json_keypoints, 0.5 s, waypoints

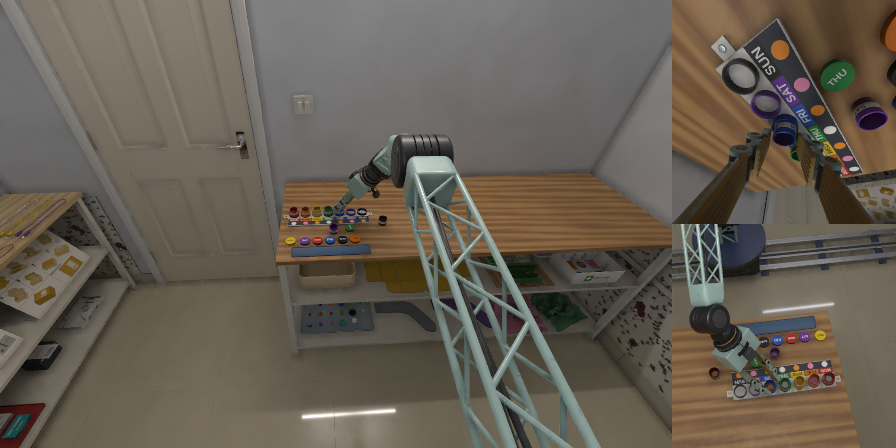R 1216 110 60, 37 44 -82, -77 64 0, 45. Camera 66 205 870, 78 -5 -62, -6 -100 0
{"arm": {"points": [1171.7, 56.3, 158.2, 1241.0, 88.5, 60.1, 1190.8, 130.6, 60.3]}}

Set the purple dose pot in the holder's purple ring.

{"arm": {"points": [1165.0, 58.0, 189.7, 1234.2, 89.9, 91.4, 1184.1, 132.0, 91.6]}}
